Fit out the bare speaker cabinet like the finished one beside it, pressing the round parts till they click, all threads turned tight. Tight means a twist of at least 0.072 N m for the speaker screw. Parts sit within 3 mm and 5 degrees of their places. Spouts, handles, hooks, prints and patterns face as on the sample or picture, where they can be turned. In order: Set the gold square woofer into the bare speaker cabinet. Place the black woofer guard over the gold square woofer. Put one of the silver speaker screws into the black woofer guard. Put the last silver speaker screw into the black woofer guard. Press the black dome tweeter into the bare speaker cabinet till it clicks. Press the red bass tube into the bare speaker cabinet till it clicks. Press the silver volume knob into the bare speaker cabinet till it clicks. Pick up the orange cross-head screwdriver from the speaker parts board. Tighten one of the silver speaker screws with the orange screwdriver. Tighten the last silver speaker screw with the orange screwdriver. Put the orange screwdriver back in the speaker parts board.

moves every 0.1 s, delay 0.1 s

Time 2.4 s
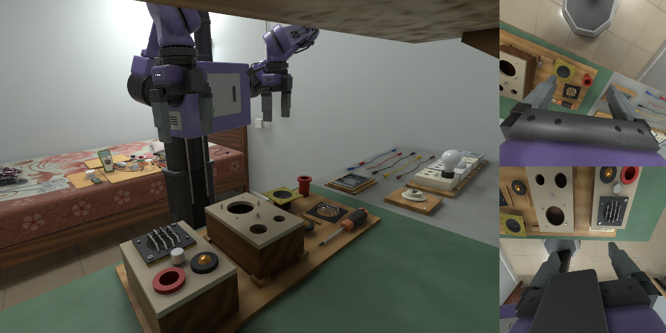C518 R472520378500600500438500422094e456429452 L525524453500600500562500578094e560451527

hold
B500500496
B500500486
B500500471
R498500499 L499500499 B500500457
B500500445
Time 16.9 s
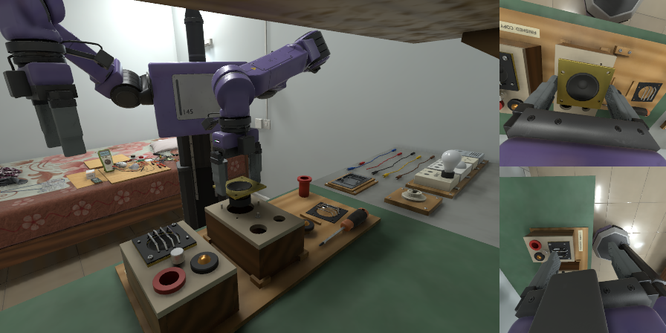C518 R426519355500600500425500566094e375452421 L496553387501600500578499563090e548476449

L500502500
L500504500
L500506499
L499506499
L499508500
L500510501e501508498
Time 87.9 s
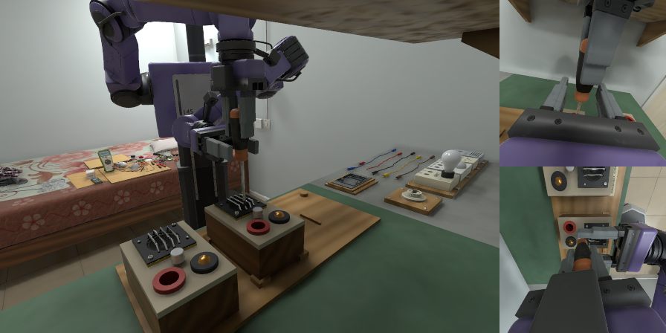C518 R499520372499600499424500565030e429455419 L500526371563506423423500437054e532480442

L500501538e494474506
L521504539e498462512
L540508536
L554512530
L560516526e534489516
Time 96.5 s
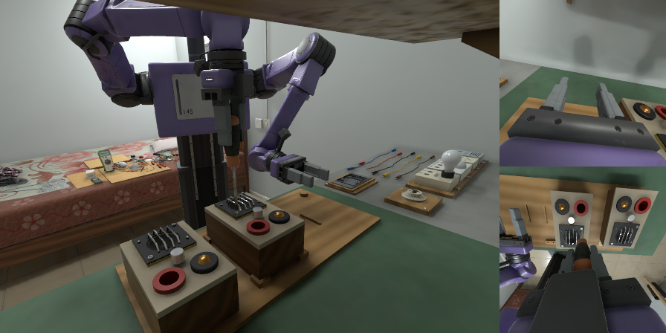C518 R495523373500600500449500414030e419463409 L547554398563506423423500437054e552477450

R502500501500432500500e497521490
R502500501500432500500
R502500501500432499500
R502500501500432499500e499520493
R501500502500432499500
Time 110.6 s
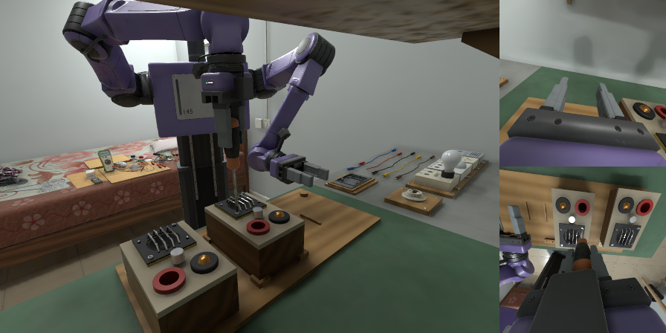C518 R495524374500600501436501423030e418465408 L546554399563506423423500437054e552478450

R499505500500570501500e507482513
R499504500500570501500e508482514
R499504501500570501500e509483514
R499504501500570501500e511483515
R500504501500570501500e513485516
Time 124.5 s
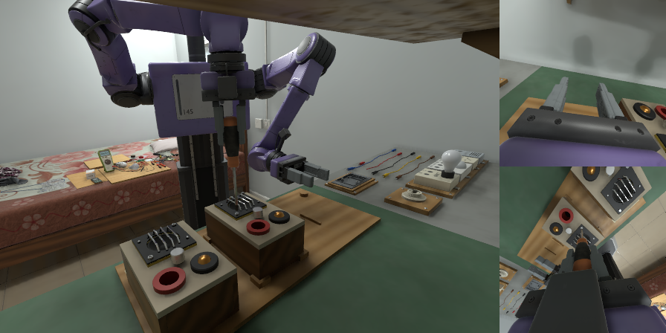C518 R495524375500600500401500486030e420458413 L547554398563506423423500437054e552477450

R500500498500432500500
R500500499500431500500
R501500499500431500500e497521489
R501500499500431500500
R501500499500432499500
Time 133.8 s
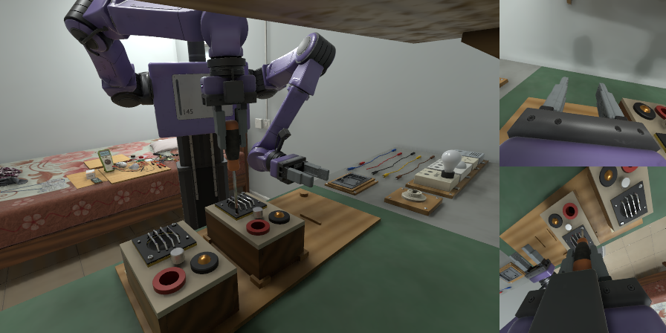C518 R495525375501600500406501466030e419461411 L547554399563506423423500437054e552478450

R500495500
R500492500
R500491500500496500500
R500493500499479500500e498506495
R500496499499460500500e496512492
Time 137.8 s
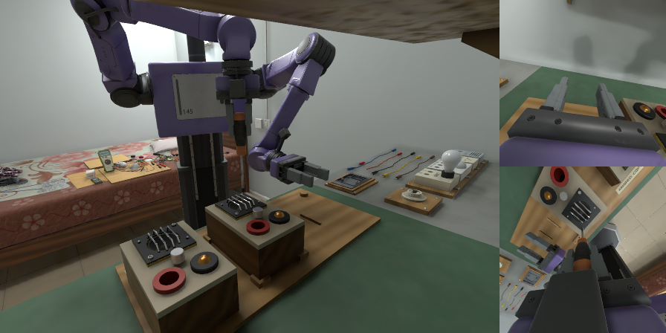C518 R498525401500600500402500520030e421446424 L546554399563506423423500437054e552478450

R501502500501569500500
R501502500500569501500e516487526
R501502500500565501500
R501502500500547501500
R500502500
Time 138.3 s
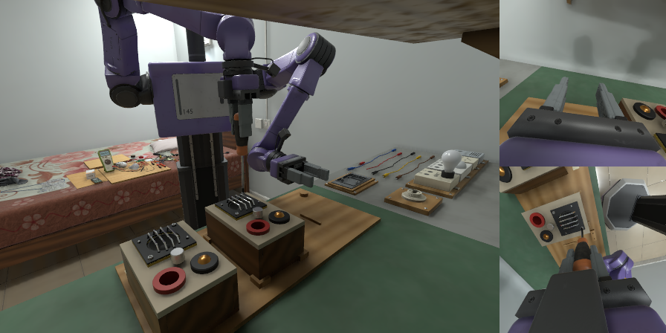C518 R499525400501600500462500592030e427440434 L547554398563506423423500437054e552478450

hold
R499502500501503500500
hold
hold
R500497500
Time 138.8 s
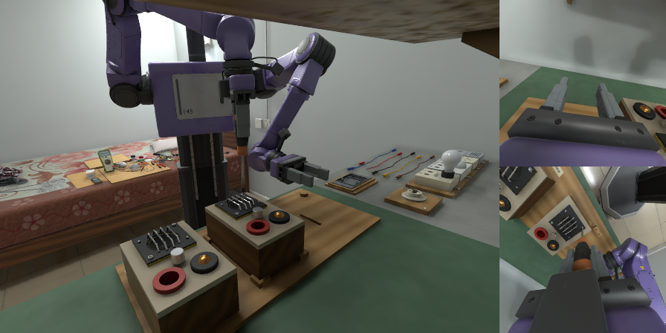C518 R499525400501600500476501597030e428440435 L546554398563506423423500437054e552478450

R500494500501496501500
R500493501501478501500
R500495501500456500500e488507482
R498497501500440500500e484511475
R498499501500434500500
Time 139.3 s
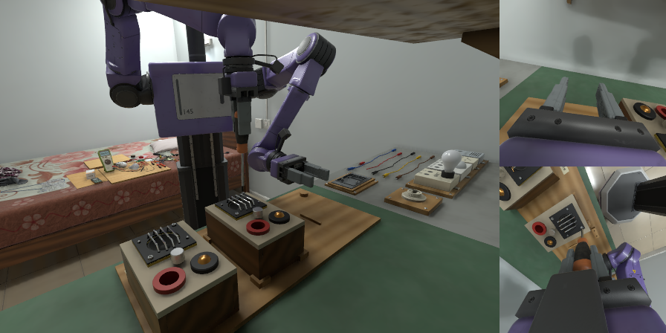C518 R499523400500600500448500585030e425441431 L547554399563506423423500437054e552478450

R498500501500433500500e484515472
R498500501500433499500
R498500500500432499500e485520473
R498499499500432500500
R498500499500432500500e489524476
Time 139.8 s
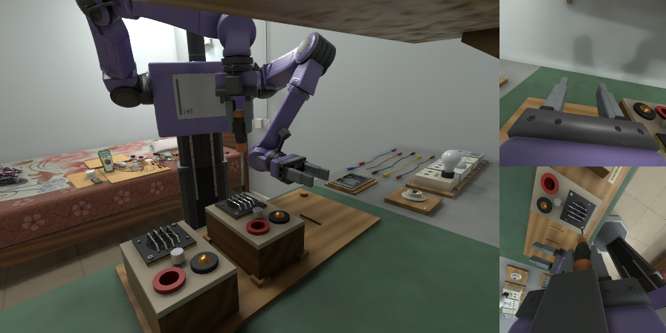C518 R498523401500600500400500504030e418449420 L547554398563506423422500437054e552478450

R498500499500432500500
R498500499500432500500e491525477
R498500498500432500500
R499500498500432500500e494527480
R500500498500432500500
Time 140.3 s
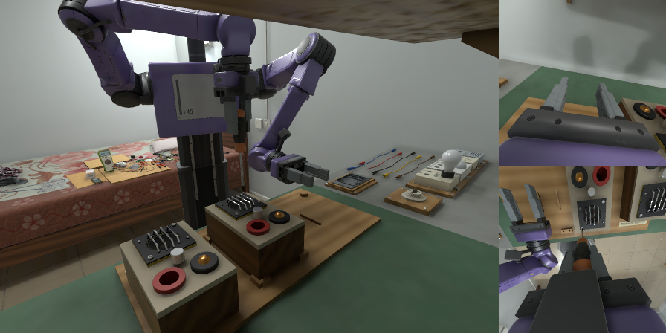C518 R497523400500600500435500424030e415457412 L547554398563506423423500437054e552477450

R500500498500432500500e497528484
R501500498500433500500
R501500498500433499500e499528487
R501499498500432499500
R501500499500432499500e502529489
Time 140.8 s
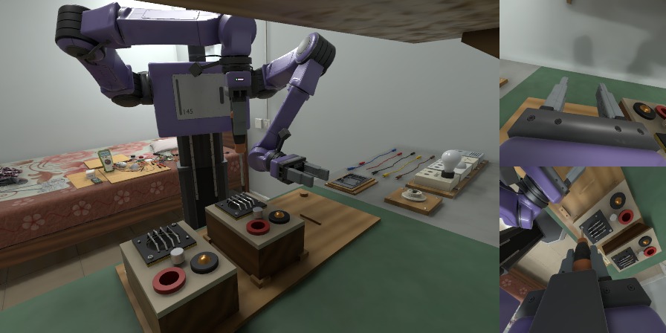C518 R497523399500600501528501404030e414468406 L547554398563506423423500437054e552478450

R502500499500432500500
R502500500499432500500e505530492
R502500500499432500500
R502500501500432499500
R502500501500436500500e506525497
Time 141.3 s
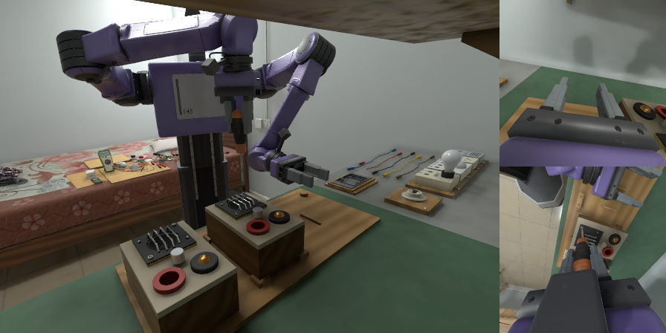C518 R498523399500600500598500481030e415482402 L547554398563506423423500437054e552478450

R501504500500454500500
R501507500500479500500
R500506500500514500500
R499503500500541500500e495487501
R498501501500559499500
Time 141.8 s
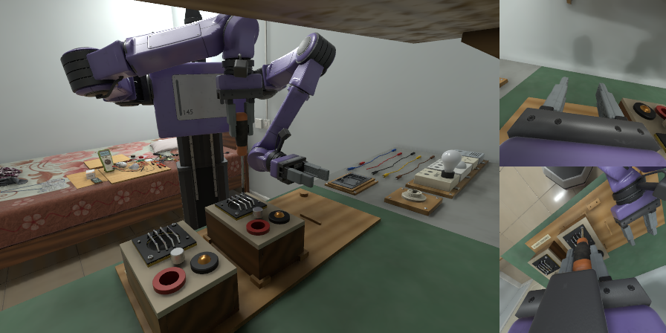C518 R498525399500600500598500519030e416485401 L547554398563506423423500437054e552478451

R498501501500566499500e493477503
R498501501500568500500
R499501501501568500500e496474506
R499501501501568500500
R499501501501568500500e498476508
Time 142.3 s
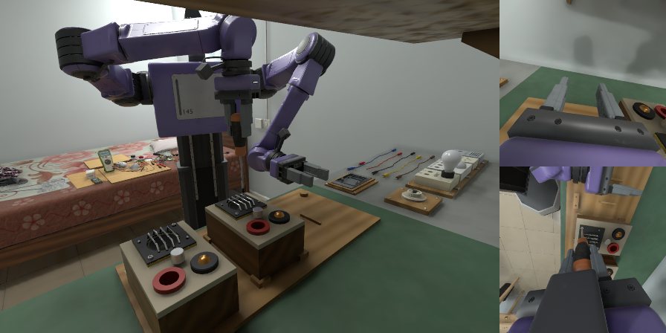C518 R497525399500600500572500431030e414474404 L546554399563506423423500437054e552478450

R499501502500568500500
R500501502500568500500e500475511
R500501502500568500500
R500501502501568500500e503475514
R501501502501568500500
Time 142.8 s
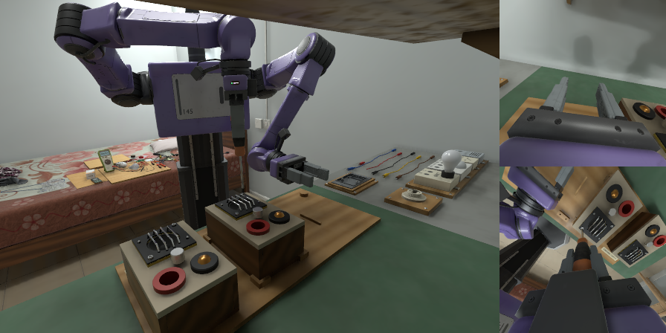C518 R497525400500600500491500400030e414465407 L546554399563506423423500437054e552478450

R501501502501568500500e506476517
R502501502500568500500e507476518
R502501502500568500500
R502501502500568500500e510477521
R502501501500568500500
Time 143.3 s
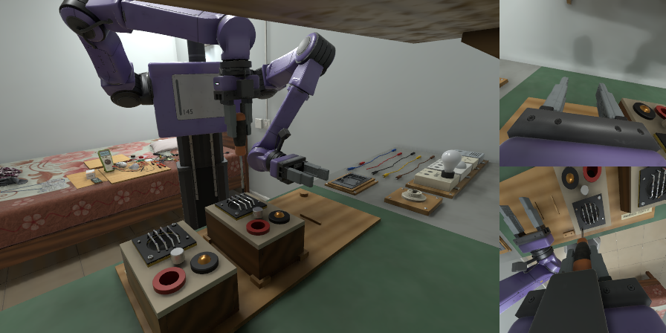C518 R498525401500600500407500463030e417452417 L546554399563506423423500437054e552478450

R502501500501568500500e512480523
R503501500501568500500e514481524
R502501500500568501500
R502501500500568501500e516484526
R502501499500568501500
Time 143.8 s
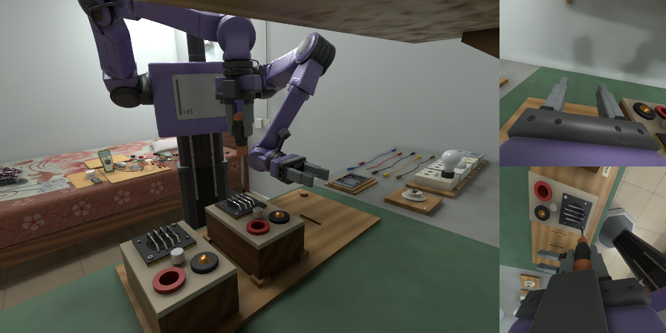C518 R498525401501600500418500558030e423443427 L547554398563506423423500437054e552478450

R502501499500565501500
R501501499500546500500
R500500500500525500500
hold
hold
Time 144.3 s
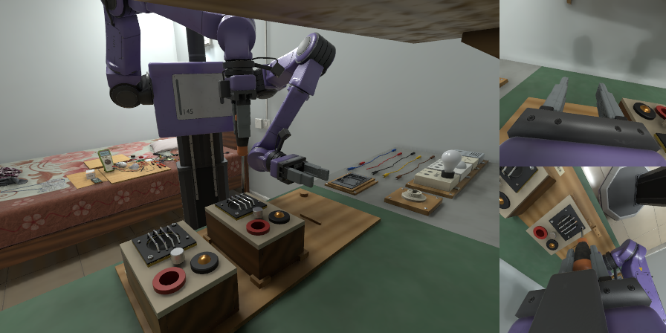C518 R499525400500600500475500597030e428440435 L547554399563506423423500437054e552478450

hold
R500497500
R501493501500496500500
R500493501500477500500
R499495502500456500500
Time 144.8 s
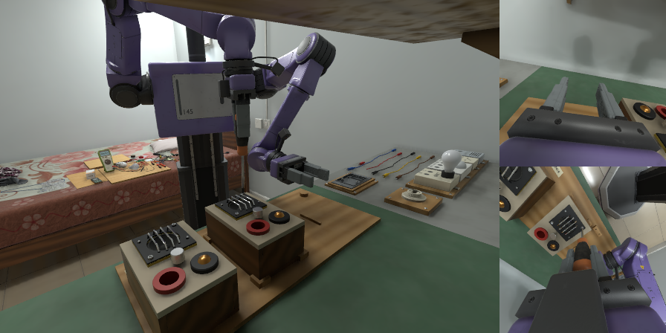C518 R499524400500600500475500597030e428440435 L547554398563506423423500437054e552478450

R498499502500440500500e486510476
R498500501500434500500
R498500501500433500500e484516472
R498499501500432500500
R497499501500432500500e485520473
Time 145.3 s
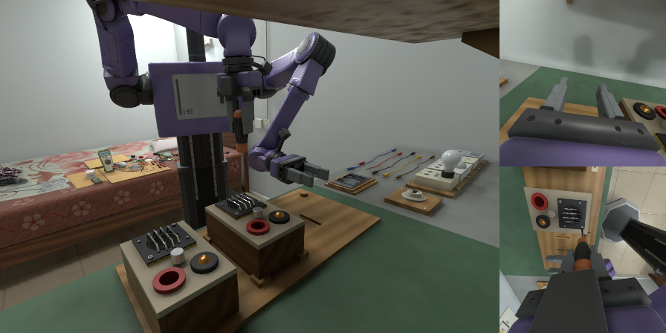C518 R499523401500600500414500551030e422444426 L547554398563506423423500437054e552477450

R497499500500432500500
R497500499500432500500e488523475
R498500498500432500500
R498500498500432500500e491526477
R499500498500433500500
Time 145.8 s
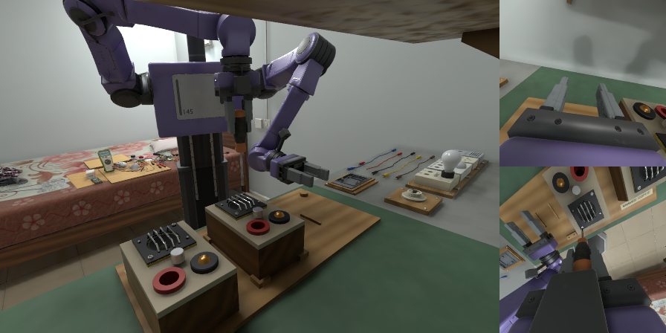C518 R497523401500600500411500455030e416452416 L547554398563506423423500437054e552478450

R499500498500433500500
R499500498500432500500e495527483
R500500498500432500500
R500500498500432499500e498529484
R501500498500432499500
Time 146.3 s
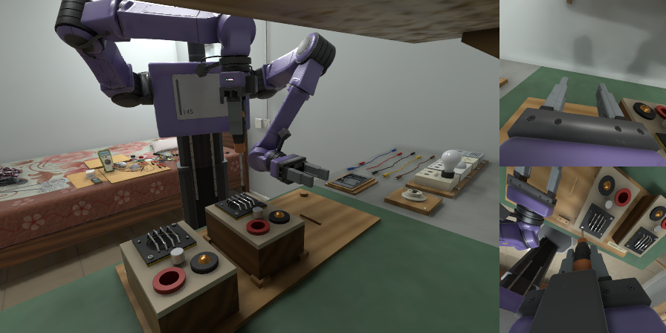C518 R497523400500600500498500400030e414465407 L547554398563506423423500437054e552478450

R501500498500432499500e501528488
R502500498500432500500
R502500498500432500500e504529491
R503500499499432500500
R502500500500432499500e505529493
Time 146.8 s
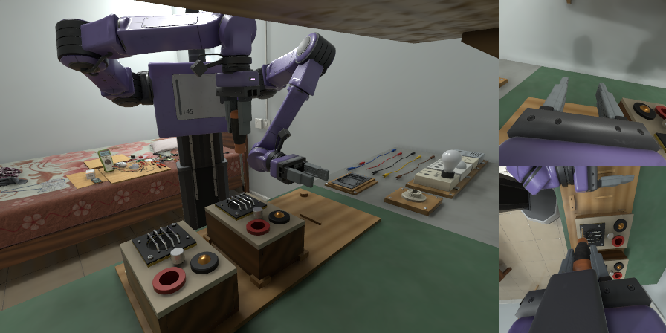C518 R498523399500600501577501436030e414475403 L547554398563506423423500437054e552478450

R502500500500432499500
R502500501500436500500e506529496
R502504500499454500500
R501507501499479500500
R500507500500514500500
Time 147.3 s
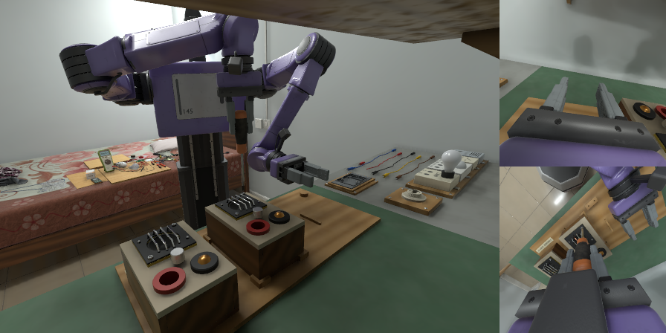C518 R499523399500600500597500524030e416486401 L547554398563506423423500437054e552477450

R498503500500542500500
R498501500500560499500e493476503
R498501501500566500500
R498501501501568500500e494476505
R499501501501568500500
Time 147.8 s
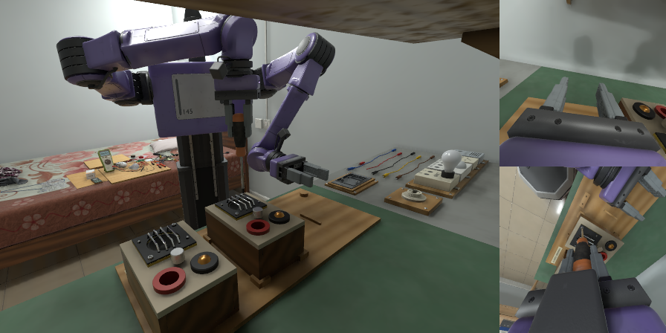C518 R498525399500600500593500464030e414478403 L546554399563506423423500437054e552478450

R499501501501568500500e496476507
R499501502500568500500
R499501502500568500500e498475509
R500501503500568500500
R500501502500568500500e501476512
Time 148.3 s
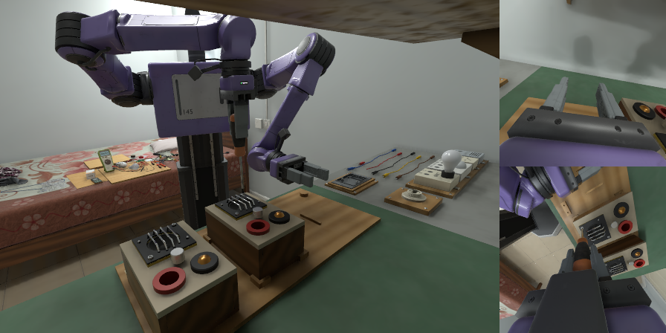C518 R497525399500600500520500402030e413467406 L546554399563506423423500437054e552478450

R500501502500568500500
R501501502501568500500e504476515
R501501502501568500500
R502501502500568500500e507476518
R502501502500568500500
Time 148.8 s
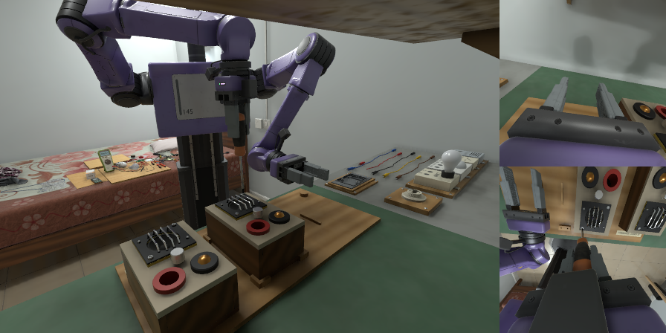C518 R497525400500600500436500423030e415458412 L546554399563506423423500437054e552478450

R503501502500568500500e510478521
R503501501500568500500
R503501500500568500500e513480523
R503501500500568500500
R503501500500568500500e514483524
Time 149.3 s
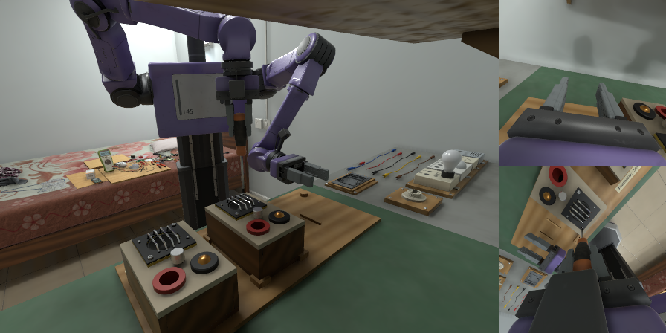C518 R498525401500600500402500522030e421447423 L547554399563506423423500437054e552478450

R502501499500568500500
R502501499500568500500
R502501498500564500500
R501500499500546501500
hold
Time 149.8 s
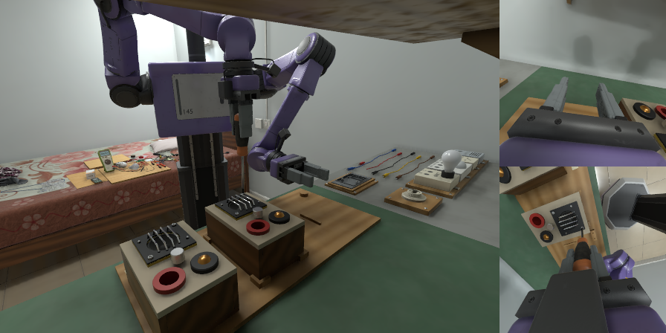C518 R499525400501600500456500590030e426441432 L547554398563506423423500437054e552478450

R500500500500508500500
hold
hold
hold
R501497501
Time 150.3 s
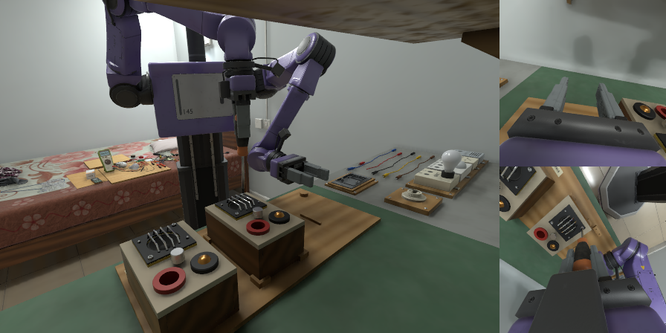C518 R499525400501600500476500597030e428440435 L546554398563506423423500437054e552478450

R501493501500497501500
R500493501500481500500
R499495502500463500500
R498498502500449500500e486508479
R498500502500443500500
